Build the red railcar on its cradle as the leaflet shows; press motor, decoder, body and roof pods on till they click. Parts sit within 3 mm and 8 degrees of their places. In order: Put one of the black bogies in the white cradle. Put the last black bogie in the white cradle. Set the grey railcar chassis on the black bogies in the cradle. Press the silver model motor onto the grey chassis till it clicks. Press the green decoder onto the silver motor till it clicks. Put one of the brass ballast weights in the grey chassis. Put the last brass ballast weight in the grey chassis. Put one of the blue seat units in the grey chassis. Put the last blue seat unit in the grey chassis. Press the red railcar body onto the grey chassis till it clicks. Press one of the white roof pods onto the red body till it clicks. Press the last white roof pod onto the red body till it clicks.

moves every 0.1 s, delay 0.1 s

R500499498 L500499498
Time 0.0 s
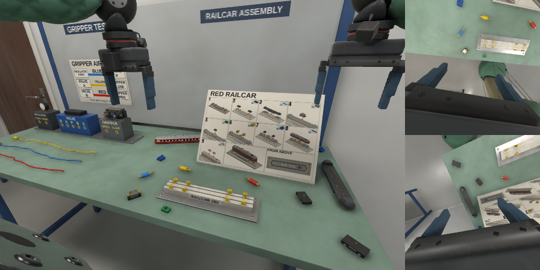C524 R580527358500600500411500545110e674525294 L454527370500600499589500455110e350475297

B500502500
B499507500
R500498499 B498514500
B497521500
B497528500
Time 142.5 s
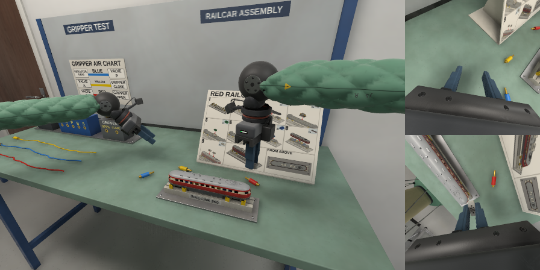C524 R527568362500600500561500579013e628511283 L446579432565575517525500403047e296537369

R455505503500482500500
R457508503501482500500e479505539
R469513501501487501500e485507527
R483515500500492501500
R494511498500496500500
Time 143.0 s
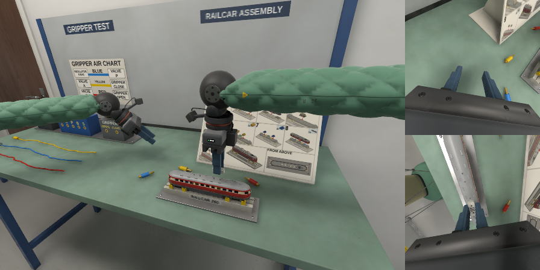C524 R506573363500600500537500593013e617512302 L446579432565574517525500403047e296537369

hold
R501499499
hold
hold
R501501499
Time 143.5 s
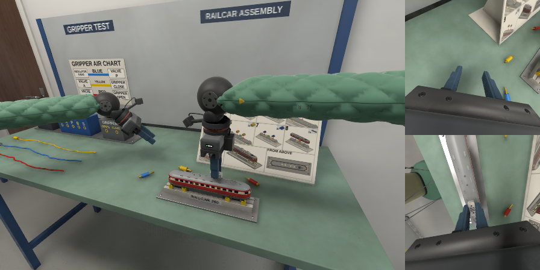C524 R505575363500600500535500594013e616514304 L446579432565575517525500403047e296537369

R502504499500499500500
R502505498
R501504498
R500503498
R500503499
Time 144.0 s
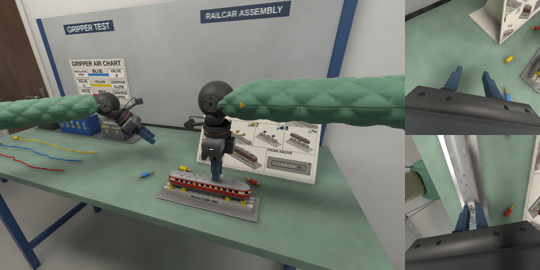C524 R506578363500600500534500594013e617515303 L446579432565575517525500403047e296537369

R500503499
R500503499
R500503499
R500503499
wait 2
R501502499
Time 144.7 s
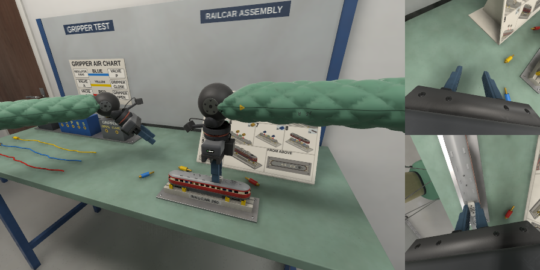C524 R506579363500600500534500594013e617516304 L446579432565575517525500403047e296537369

R501501499
hold
hold
R500499499
R500498499
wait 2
R500498499501500500514
R500498499501500500512
hold
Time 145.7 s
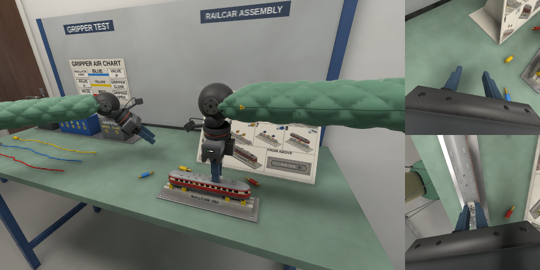C524 R506579363500600500534500594013e617516303 L446579432565575517525500403047e296537369

R501499499500500500500
R501493498
R502482497
R508473490
R520472478
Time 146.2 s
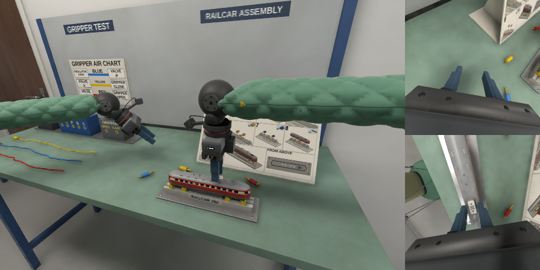C524 R506576363500600500534500594025e617515303 L446579432565575517525500403047e296537369

R531477468500500500508
R537484463e524494452
R539489460499500500517
R539492460
R538494461500500500509
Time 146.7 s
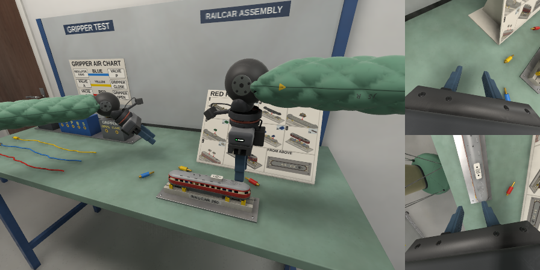C524 R522566348500600500534500594042e629510281 L446579431565574517525500403047e296537369

R537495462e518504441
R532495466500500500509e512502449
R524495474
R515497483
R507498493
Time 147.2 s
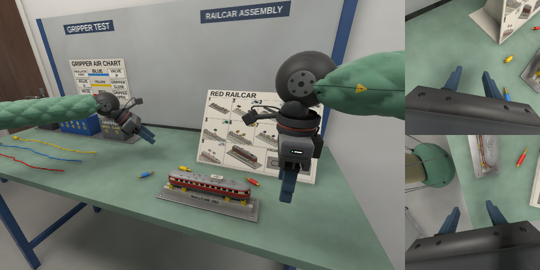C524 R540563331500600501534500594060e638511253 L446578432565574517526500403047e296537369

hold
hold
hold
hold
hold
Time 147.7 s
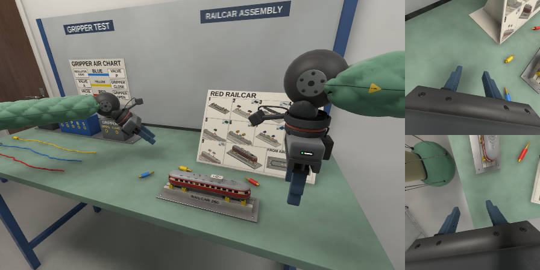C524 R541563330500600500534500594060e639512250 L446579432565575517525500403047e296537369

R500499498
R500499498
hold
R501499498
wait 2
B505504495
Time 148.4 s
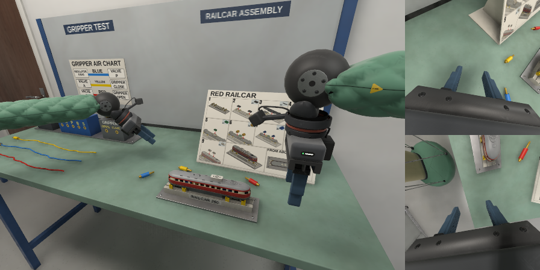C524 R541563330500600500534500594060e639512250 L446579432565575517525500403047e296537369

B513511486
B522518476
B529522469
B532524465
B532524465
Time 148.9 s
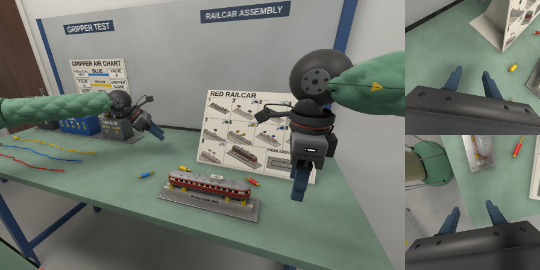C524 R545563334500600500540500592060e637512248 L457579442565574513519500402047e303537389

B530523468
B523518476
B514511485
hold
hold
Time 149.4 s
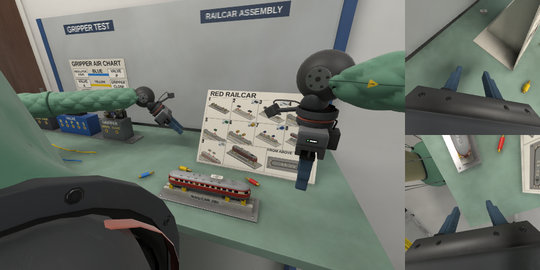C524 R551563340500600500548500588060e635512245 L473579456566575506510499400047e315537417

hold
hold
R500500502
hold
hold
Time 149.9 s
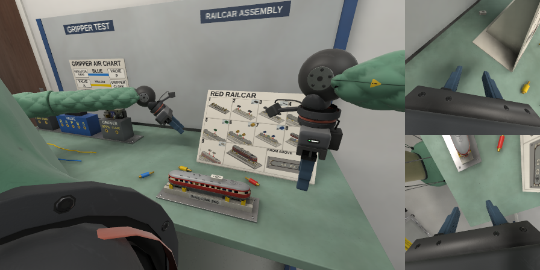C524 R552563340500600500548500587060e635512245 L474579456566575506510500400047e316537418

hold
L511501500
L522505503
R501500500 L531508506500499500500
L535509508
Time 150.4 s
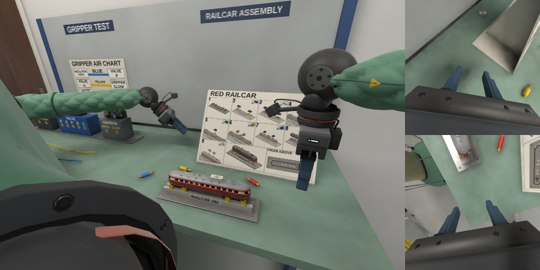C524 R551563339500600500548500587060e635512245 L478580456566574506509500400047e319540420

L537508507
L537507507
L536506508501499500500
L536506509
L537504510
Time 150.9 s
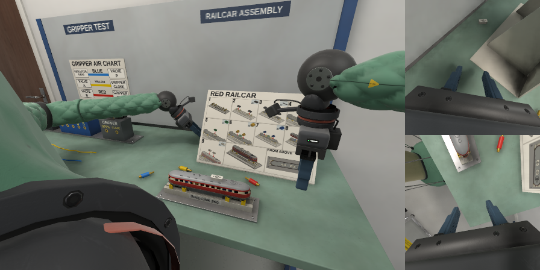C524 R552563340500600500548500588060e635512245 L497585458566575507511500401047e337549430

L537503512500499500500e540513522
L537502513e540511521
L536501514e540511519
L535499514e539512517
L535498514e540510516
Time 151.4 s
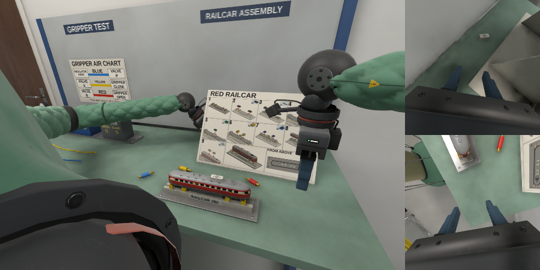C524 R552563340500600500548500588060e635512245 L517588463566575507512499401047e356556438

L535501512e540510515
L536503508e540510513
L531505504e535510510
L527505500e530508508
L524506498
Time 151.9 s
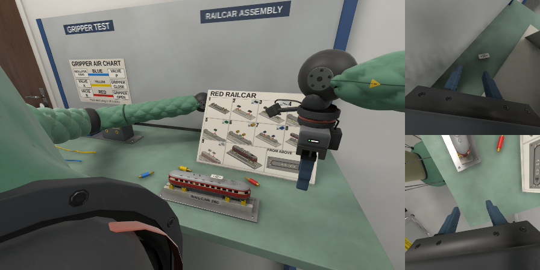C524 R552563340500600500548500588060e635511245 L536589466566575507512499401047e375559442

L521505496
L517505496
L515505495
L509503497
hold
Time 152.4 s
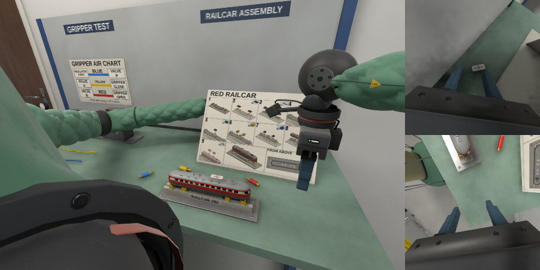C524 R552563340500600500548500588060e635512245 L547593464566575508512500401047e385562443

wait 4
L499499500
hold
hold
hold
L503498498
L507498496
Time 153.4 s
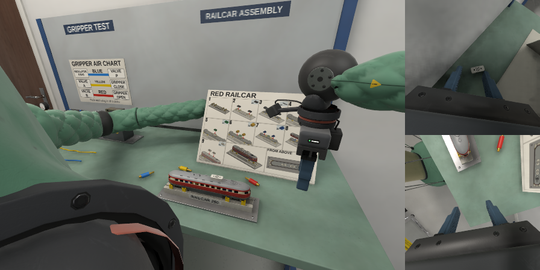C524 R552563340500600500548500588060e635512245 L547594464566575508512500401047e386563443

L509498495
L509499496501499500500
L508501497
L506503496
L503505498
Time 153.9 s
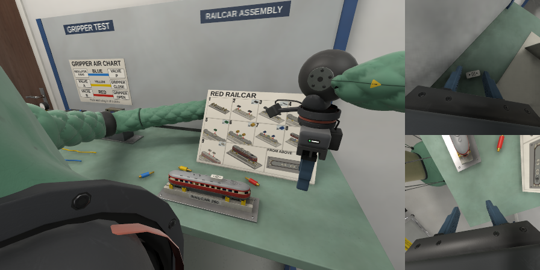C524 R552563340500600500548500588060e635512245 L552594462566575509513500401047e390564443

L501505499
L499503499
hold
hold
L500498499500500500460
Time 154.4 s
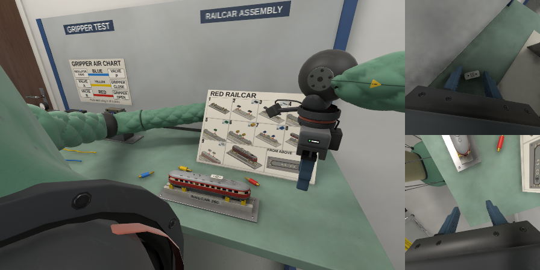C524 R552563340500600500548500588060e635512245 L552596461566575509513500401047e390565443

hold
hold
hold
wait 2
L496495500
L492491502
